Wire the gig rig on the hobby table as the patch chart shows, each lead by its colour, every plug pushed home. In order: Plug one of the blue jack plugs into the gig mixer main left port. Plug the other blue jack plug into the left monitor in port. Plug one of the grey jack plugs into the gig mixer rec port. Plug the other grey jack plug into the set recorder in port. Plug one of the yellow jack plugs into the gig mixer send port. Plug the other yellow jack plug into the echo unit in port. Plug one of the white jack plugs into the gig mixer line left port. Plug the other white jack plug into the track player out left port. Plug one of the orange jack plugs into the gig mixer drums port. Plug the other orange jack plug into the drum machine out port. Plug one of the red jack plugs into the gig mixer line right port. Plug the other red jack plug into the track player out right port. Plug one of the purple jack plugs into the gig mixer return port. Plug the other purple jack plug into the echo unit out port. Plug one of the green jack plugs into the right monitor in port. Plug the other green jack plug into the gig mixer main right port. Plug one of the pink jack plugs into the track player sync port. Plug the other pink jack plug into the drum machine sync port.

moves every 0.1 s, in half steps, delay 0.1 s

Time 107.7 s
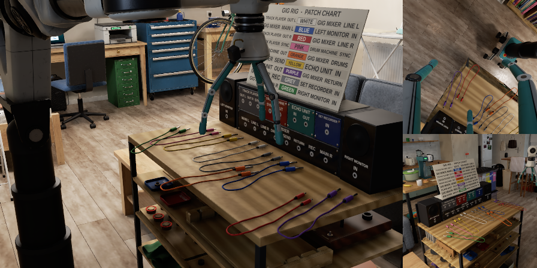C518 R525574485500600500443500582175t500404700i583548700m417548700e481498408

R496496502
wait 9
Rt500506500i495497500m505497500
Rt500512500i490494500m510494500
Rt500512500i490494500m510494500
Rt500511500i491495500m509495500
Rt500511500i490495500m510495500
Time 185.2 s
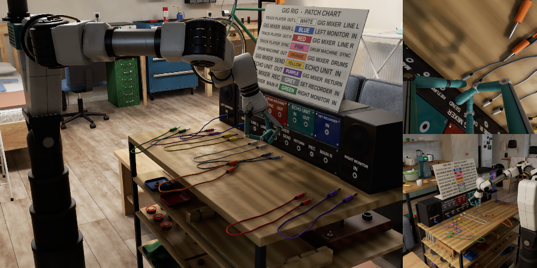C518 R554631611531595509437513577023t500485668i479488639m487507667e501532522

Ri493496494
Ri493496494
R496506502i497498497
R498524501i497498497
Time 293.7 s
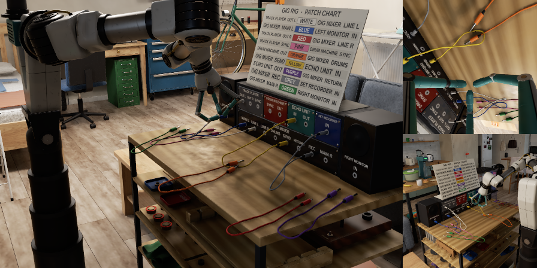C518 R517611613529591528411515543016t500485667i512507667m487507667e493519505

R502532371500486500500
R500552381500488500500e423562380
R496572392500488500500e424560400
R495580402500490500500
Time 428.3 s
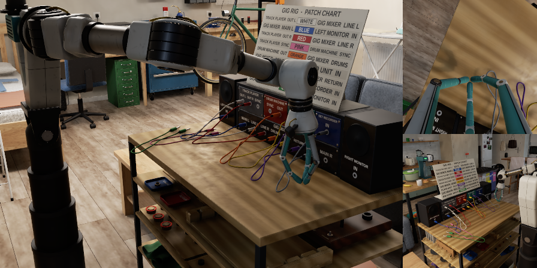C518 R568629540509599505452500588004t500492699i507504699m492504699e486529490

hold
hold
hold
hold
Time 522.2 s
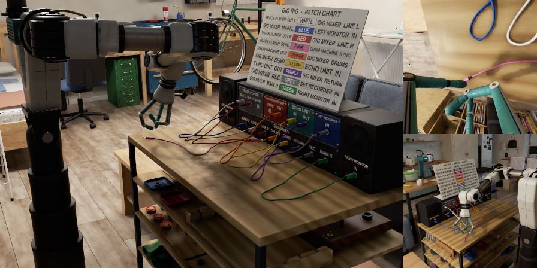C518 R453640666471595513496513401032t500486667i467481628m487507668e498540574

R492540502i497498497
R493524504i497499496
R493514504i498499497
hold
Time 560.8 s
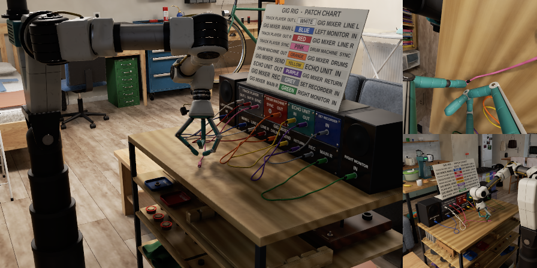C518 R498643605497594467594513531033t500485667i466480627m488507667e503533546

R497524495i497499496
R497514495i497499496
hold
Ri499499499
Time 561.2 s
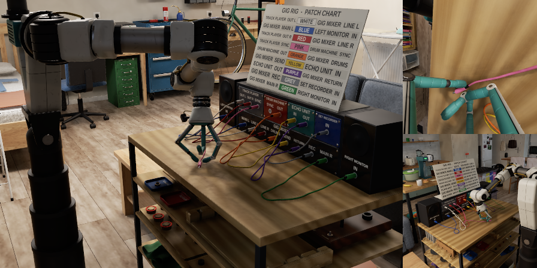C518 R498646604498594467594513531036t500485667i462479622m488507667e503535546

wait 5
Rt500502502m503499502
hold
Rt500502502m503498502
Rt500502502m503498502
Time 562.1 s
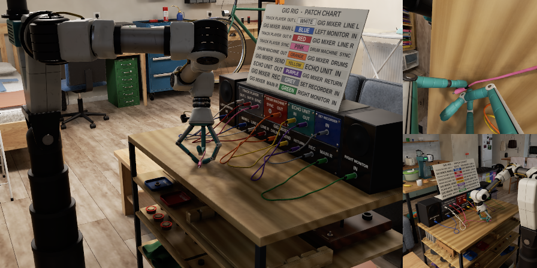C518 R498646604498594467594513531032t500487669i462478622m491505670e503535546

Rt500502502
Rt500502502m503498501
Rt500502502m504498500
Rt500502502m504497499
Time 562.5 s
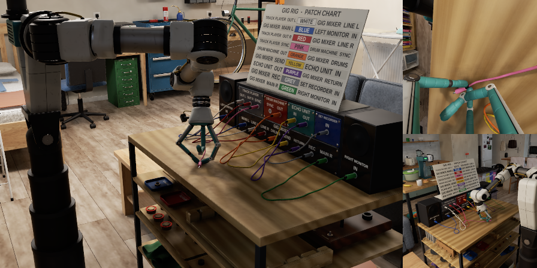C518 R498646604498594467594513531029t500489672i462478622m494504672e503535546

Rm505497498
R498502501500500500500t500502502
hold
Rm502497499
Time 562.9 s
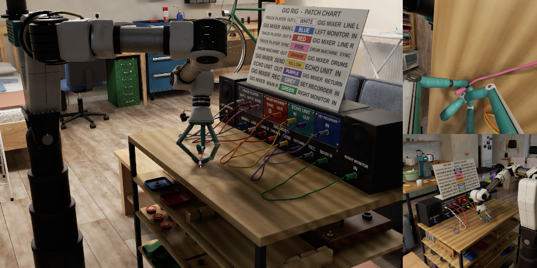C518 R498645604498595468594513531028t500489673i462478622m496504672e503535546

hold
Rt500502500
Rm501497498
R499504498
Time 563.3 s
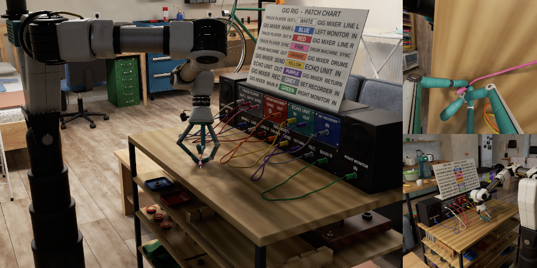C518 R498645604498595468594513531028t500489673i462478622m496504672e503535546

R499502498
R499498498
R499488498m501497499
R498474501500498500500e500480496
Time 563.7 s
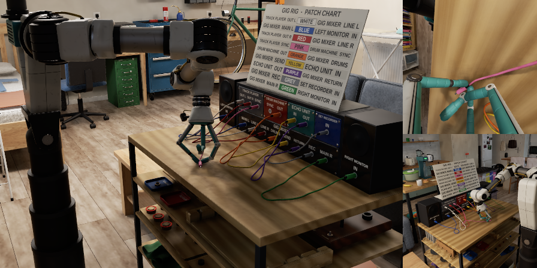C518 R498645604498595467594513531028t500489674i462478622m495504672e503534546

R500456504500496500500
R501446511500488500500m501497499
R506448520500478500500t500502499
R508456529500468500500
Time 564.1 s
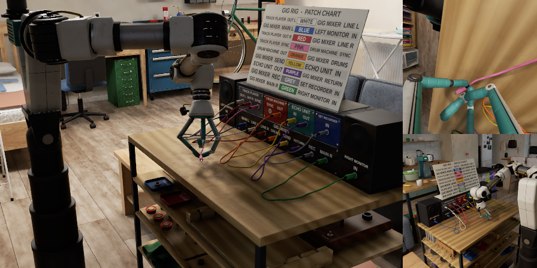C518 R499638605499595468592513536028t500489674i462478622m495504672e503530546

R513464538499460498500
R515470542499454498500m500497499
R516474544501452497500
R516474541502452499500
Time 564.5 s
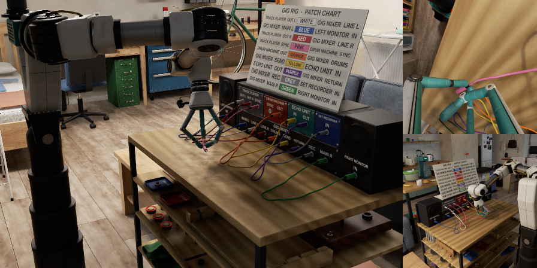C518 R502633612509595469579512560028t500489674i462478622m494504673e503527550

R518472540502452499500e498482519
R523472536502452499500e497476513
R526472534501450497500e497478513
R529472530501450497500
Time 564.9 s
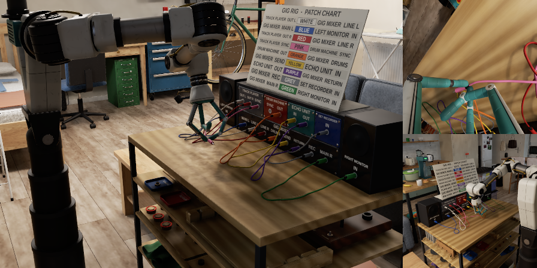C518 R506629618516595473563511577028t500489674i462478622m494504673e502524553

R530470527501450497500
R532472527502452499500
R533472526502452499500
R533470526502452499500
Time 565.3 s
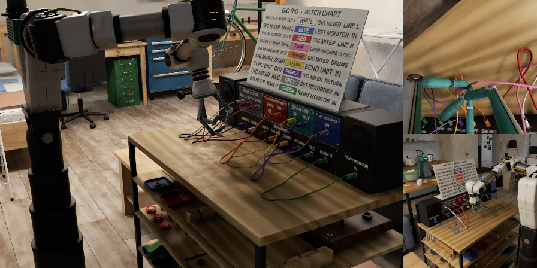C518 R512625623523595479540511591028t500489674i462478622m494504673e502521553

R532470527501450497500
R532470527501450497500
R532472527501450497500
R533472526502452499500
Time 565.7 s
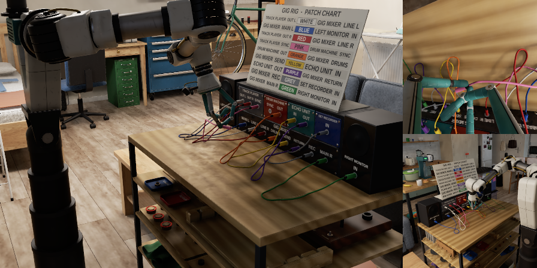C518 R519620628529595488509510599028t500489674i462478622m494504673e502519551

R537476524502452499500e498486483
R539478523502452499500
R541482519501452497500
R541484519501452497500
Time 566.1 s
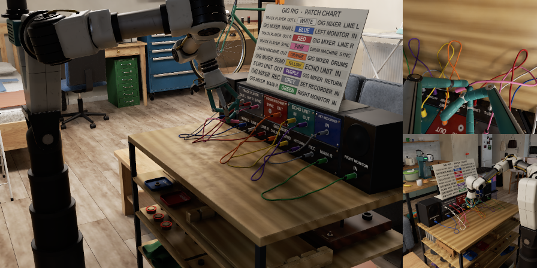C518 R525617632532595496486509599028t500489674i462478622m494504673e502517548

R543486518501452497500
R544486520504452498500
R546486519504452498500
R544486520502450499500
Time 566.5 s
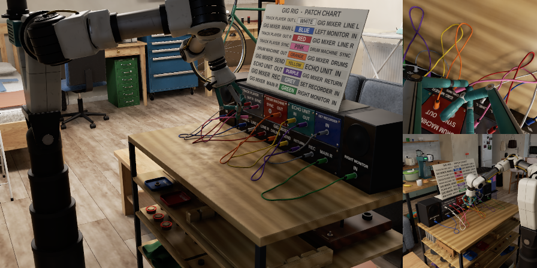C518 R532615635532595505460509591028t500489674i462478622m494504673e502517545

R546488519501452497500
R544488520501454497500e500500491
R541492519501462497500e500500496
R539494518502472499500
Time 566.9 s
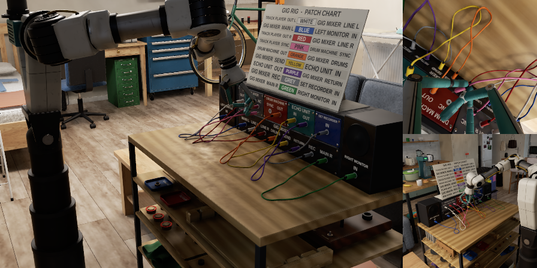C518 R540614639530594513438509578028t500489674i462478622m494504673e502517543

R537498519502482499500
R531500518
R523502515
R514500511
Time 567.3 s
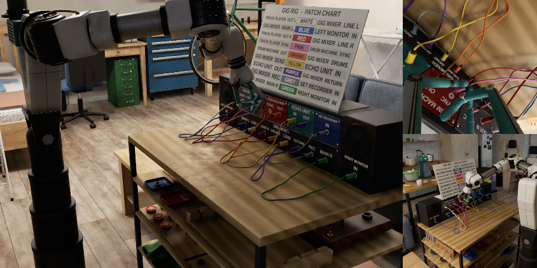C518 R546614642529594516432508573028t500489673i462478622m494504673e502518545

hold
hold
hold
hold
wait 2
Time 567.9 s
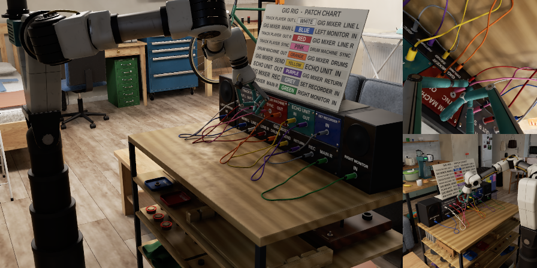C518 R547614643529594517432508573028t500489673i462478622m494504673e502519546

hold
R498498501496494500500
R498498501494488501500
R500500500489478501500
R500500500487470502500
R500500500487470502500
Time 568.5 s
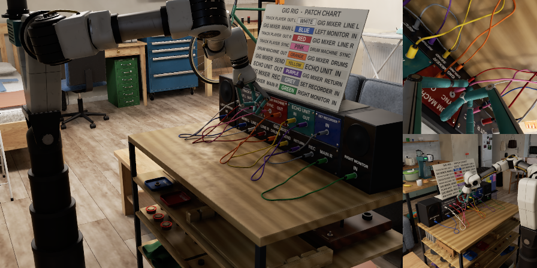C518 R547615642527595515425511565028t500489673i462478622m494504673e502518547

R498500501489476501500
R498500501494484501500
R496498500496492500500
hold
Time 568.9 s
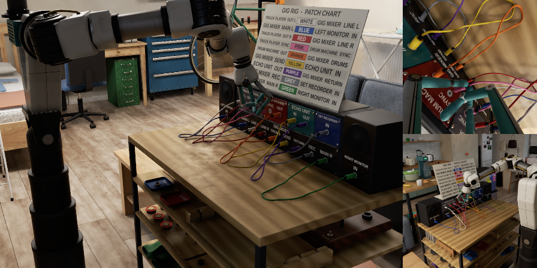C518 R547615642525596513418513556028t500490673i462478622m494504673e502519549

hold
hold
hold
R498498501
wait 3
R499496503500498500500
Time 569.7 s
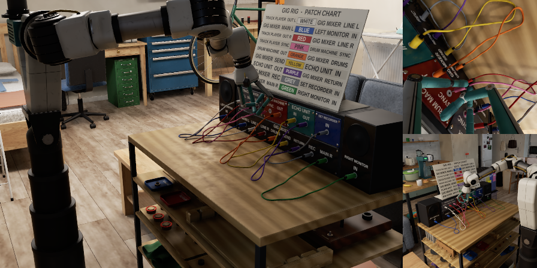C518 R547615642525596513418514556028t500490673i462478622m494504673e502518549

R502496504500494500500
R505496504500492500500
R506498504
R506498504e500500509
